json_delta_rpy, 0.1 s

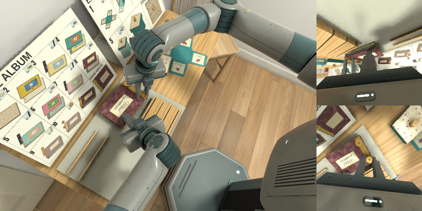R 596 -57 50, 0 0 -100, -65 -76 0, 23. L 587 63 50, 65 -31 -70, 43 90 0, 0. Base. Camera 433 277 732, 11 -42 -90, -86 -50 13

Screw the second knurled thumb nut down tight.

{"right": {"rotation": {"roll": 0.0, "pitch": 0.0, "yaw": -11.6}, "grip": 0.00}}
